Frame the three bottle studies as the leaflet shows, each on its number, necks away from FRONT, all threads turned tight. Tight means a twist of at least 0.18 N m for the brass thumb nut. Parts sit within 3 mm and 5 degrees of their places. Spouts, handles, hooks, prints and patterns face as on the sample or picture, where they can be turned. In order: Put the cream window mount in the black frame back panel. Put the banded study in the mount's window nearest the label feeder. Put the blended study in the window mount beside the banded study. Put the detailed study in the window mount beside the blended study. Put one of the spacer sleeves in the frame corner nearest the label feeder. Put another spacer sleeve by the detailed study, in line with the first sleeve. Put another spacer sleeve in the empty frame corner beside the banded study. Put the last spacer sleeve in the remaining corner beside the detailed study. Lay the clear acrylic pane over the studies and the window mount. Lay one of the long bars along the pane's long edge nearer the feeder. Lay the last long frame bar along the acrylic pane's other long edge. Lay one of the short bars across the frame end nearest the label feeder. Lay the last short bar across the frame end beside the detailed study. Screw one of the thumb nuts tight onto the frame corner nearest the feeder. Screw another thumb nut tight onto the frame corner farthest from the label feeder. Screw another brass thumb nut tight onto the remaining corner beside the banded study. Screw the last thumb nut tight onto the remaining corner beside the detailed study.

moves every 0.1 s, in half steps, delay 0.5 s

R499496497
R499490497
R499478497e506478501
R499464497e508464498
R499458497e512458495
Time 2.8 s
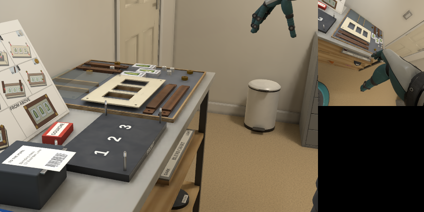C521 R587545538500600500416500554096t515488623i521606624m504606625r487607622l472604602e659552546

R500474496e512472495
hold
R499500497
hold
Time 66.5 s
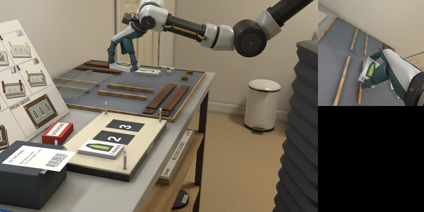C521 R471581558500600500416500554088t515494625i523597627m506596625r490542556l478541551e570550533

B489552549
B490545542
B492535533
B495524523
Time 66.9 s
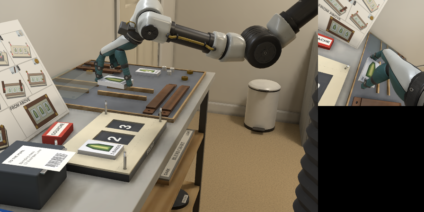C521 R470580509500600501409500541088t515494625i523597627m506596625r490542556l478541551e571550499

B498512511
hold
hold
hold
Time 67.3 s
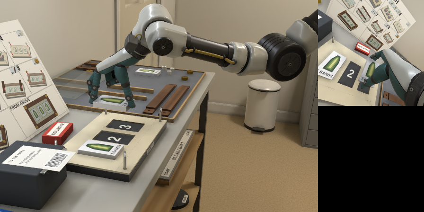C521 R475580470500600501404499530088t515493625i523597627m506595625r490542556l478541551e576550473

hold
hold
hold
hold
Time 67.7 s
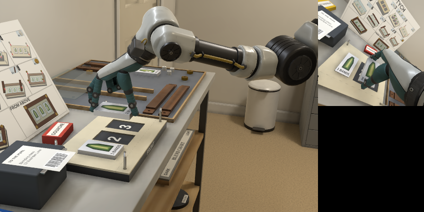C521 R475581465500600501404500528088t515493625i523597627m506595625r490542556l478541551e577550469

hold
hold
hold
hold
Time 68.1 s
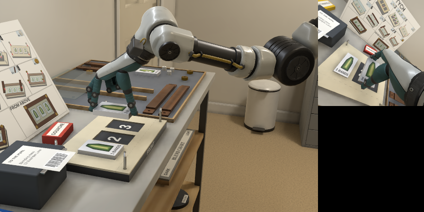C521 R475580464500600501404500528088t515493625i523597627m506595625r490542556l478541551e577550469

hold
hold
hold
hold
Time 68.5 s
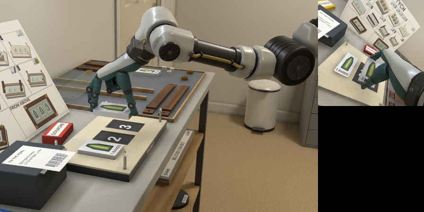C521 R475581464500600501404500528088t515494625i523597627m506595625r490542556l478541551e577550469

R502516501
R501536503
R501556503499502502500
R499556502
R499552502
R500536500499500502500
R501518498
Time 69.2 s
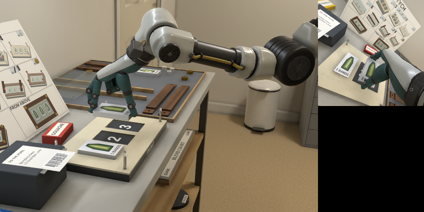C521 R475584465500600501404500528088t515494625i523597627m506595625r490542556l478541551e577550469

R503504499
hold
R503496499
hold
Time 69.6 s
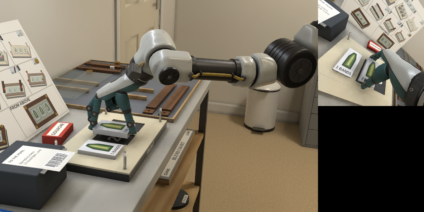C521 R474596465499600500404499528088t515494625i523597627m506595625r490542556l478541551e578552469

hold
hold
hold
R503502499
R503508499
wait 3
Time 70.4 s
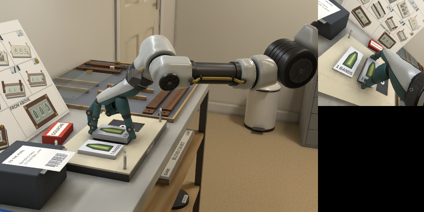C521 R474596465499600500404499528088t515494625i523597627m506595625r490542556l478541551e578552469

R503496499
hold
hold
hold
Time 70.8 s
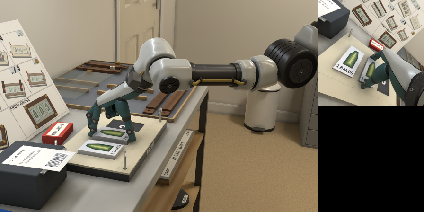C521 R474598465499600500404499528088t515493625i523597627m506595625r490542556l478541551e578552469

Rt500504501m500497500
Rt500499500m500499500
Rt500498499i500502499m500502500
Rt500498499m500504500
Rt500499500
hold
Ri500504499
Ri500505499
hold
Ri500501500
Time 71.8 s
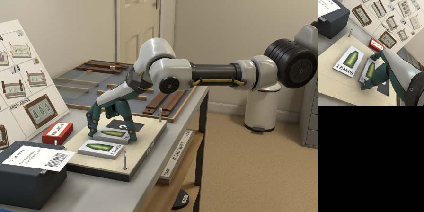C521 R474598465499600500404499528092t514490623i523596627m506598625r490542556l478541551e578552469

Ri500498500
hold
hold
hold
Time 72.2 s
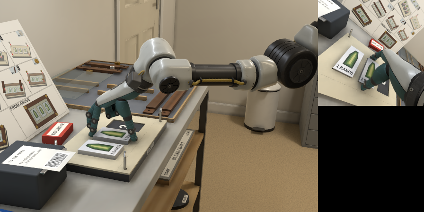C521 R474598465499600500404499528094t514490624i523599626m506599625r490542556l478541551e578552469

Ri501503499
Ri501504499
hold
Ri501505499
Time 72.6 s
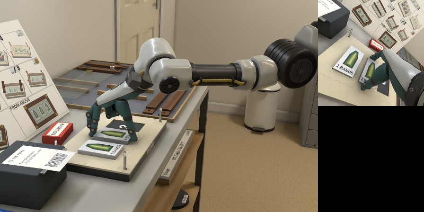C521 R474598465499600500404499528092t514490624i523595627m506599625r490542556l478541551e578552469

Ri500503499
Ri500504499m500506500r500498502l500499502
Ri500504499r500498506l500499503
Rt501499500i500504499
Ri500503499m500501500l501499505
Rr500500502
Rr500500502l501499504
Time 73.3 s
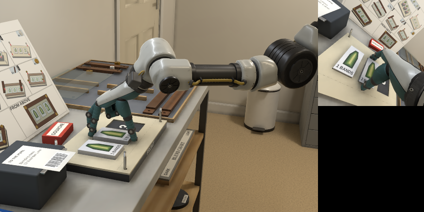C521 R474598465499600500404499528094t514490624i524599626m506599625r490542556l478541551e578552469

Rr500500502l500500502
R503482499r500500502l500500502
R503462499r500500502
R503436499r500500502
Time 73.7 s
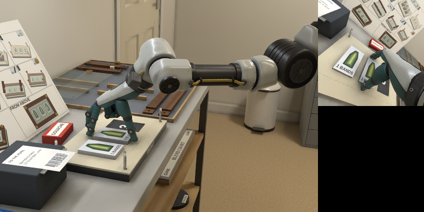C521 R474598465499600500404499528096t515489624i524603625m506605625r490540562l479539557e578552469

R502418501
R500424512500490500500
R496454530500476500500
R495482548501464498500
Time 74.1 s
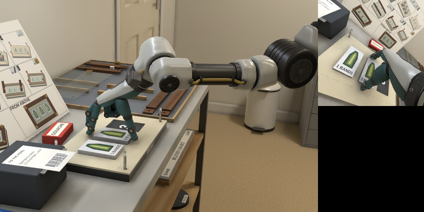C521 R474594465499600500404499529096t515489623i524603625m506605625r490540565l479539560e578552469

R494494554501460498500
R494494554500458500500
R495494553500458500500
R495494548500462500500
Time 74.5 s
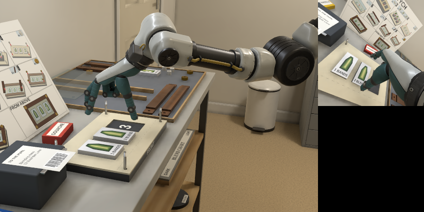C521 R474582467499600500402499522096t515489623i524603625m506605625r490540566l479539560e577550473

R496494542500466500500
R497494528500476500500
R500494516
hold
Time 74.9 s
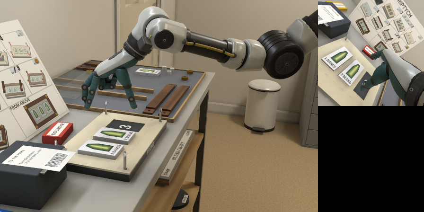C521 R472582478500600500400500494096t515489623i524603625m506605625r490540566l479539560e575549485

hold
hold
B501498497
B503490487
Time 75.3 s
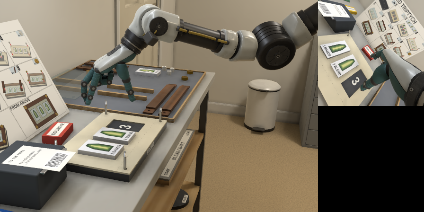C521 R471582485500600500403500477096t515489623i524603625m506605625r490540566l479539560e573546492

B505479472
B507467456
B509457444
B511448434
B512444427
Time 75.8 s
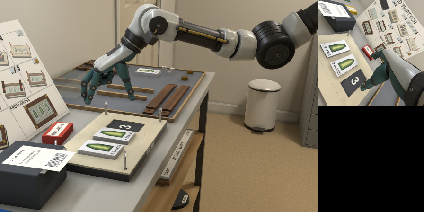C521 R471582486500600500403500478096t515489623i524603625m506605625r490540566l479539560e573546494

B512440422
B512441422
B511443425
B511448430
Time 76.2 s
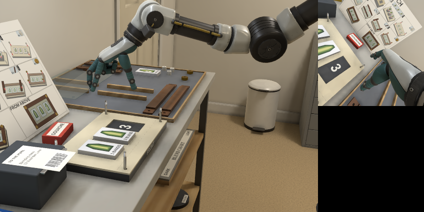C521 R471582521500600500400500491096t515489623i524603625m506605625r490540566l479539560e573545519

B509455440
R502494492 B508463451
B506474466
B504486481
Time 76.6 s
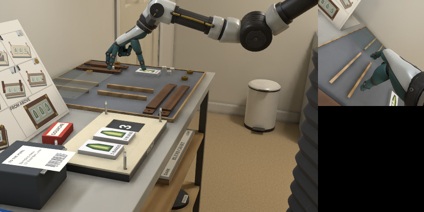C521 R480582581500600500401500512096t515489623i524603625m506605625r490540566l479539560e580546556

hold
hold
hold
hold
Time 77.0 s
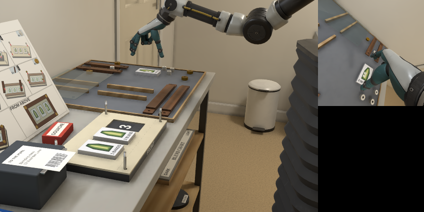C521 R496582625500600500404500529096t515489623i524603625m506605625r490540566l479539560e589546579

hold
hold
hold
hold
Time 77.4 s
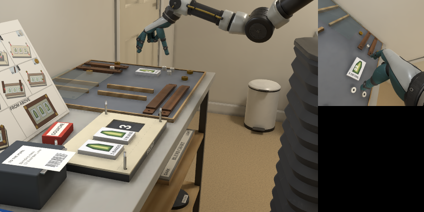C521 R497581625500600500405500530096t515489623i524603625m506605625r490540566l479539560e589546580

hold
hold
hold
hold
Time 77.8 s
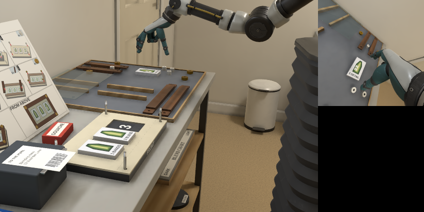C521 R497582627500600500405500530096t515489623i524603625m506605625r490540566l479539560e589546580

hold
hold
hold
hold
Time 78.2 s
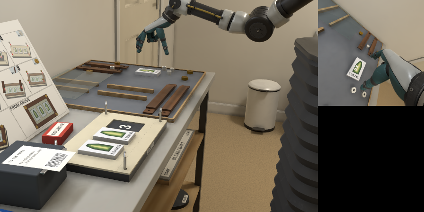C521 R497582627500600500405500530096t515489623i524603625m506605625r490540566l479539560e589546580

R496512491
R489528484
R482550475500498500500
R482556475
R488558481502498501500
R494550490
R502538497
R504528498
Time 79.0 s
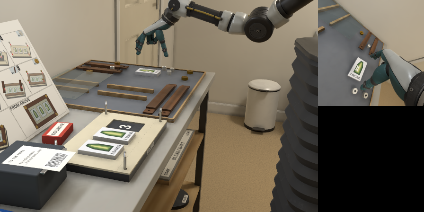C521 R496586625500600500405500530096t515489623i524603625m506605625r490540566l479539560e587546578

R504514498
hold
hold
R502496497
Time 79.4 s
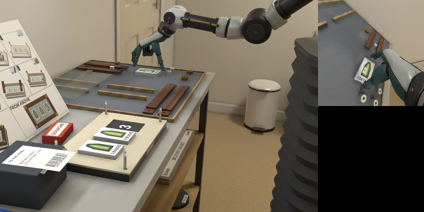C521 R493597622500600500404500529096t515489623i524603625m506605625r490540566l479539560e585547575

hold
hold
hold
Rt500504501i500496500m500495500
Ri500496500
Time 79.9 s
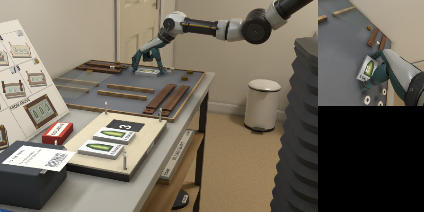C521 R493600622500600501404500529096t515489623i524603625m506605625r490540566l479539560e585547574

Rt500507501i500498500m500495500
Rt500502500i500506498m500495500
Rt500501500m500495500
Rm500495500
Rt500501500m500499500
Rt500508501i500502499m500499500r500500499l500500499
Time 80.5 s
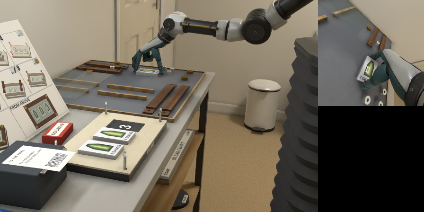C521 R493601622500600501404500529092t515492624i523597627m506600625r490540566l479539560e585547574

Rt500513502i501500500m500497500r500500497l500500497
Rt500514502i500499500m500494500l501500497
Rt500512502m500493500r500500497
Ri500498500m500492500r500500497l501501498
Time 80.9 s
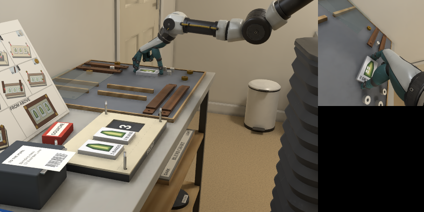C521 R493601622500600501404500529090t515492624i523599626m506596625r490540566l479539560e585547574

Rl500500498
Rr500500497l500500498
Rt500513501r500500497l500500498
R503492499
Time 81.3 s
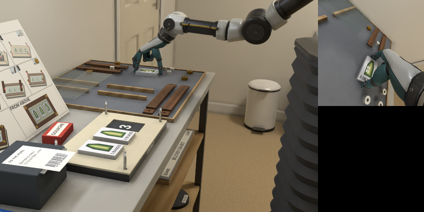C521 R493601622500600501404500529087t516496625i523599626m506597625r490540563l479539557e585547574

R501476498r500501497l500501498
R501454498
R502428497
R501414494r499501499l500501499
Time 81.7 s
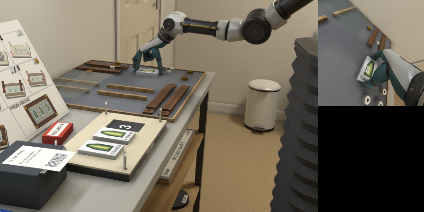C521 R493600622500600501404499529087t516495624i523598627m506596625r490540560l479540554e585547574

R494416478500504500500
R485432459500510500500
R471460427498518499500r500502499
R460482407498524499500
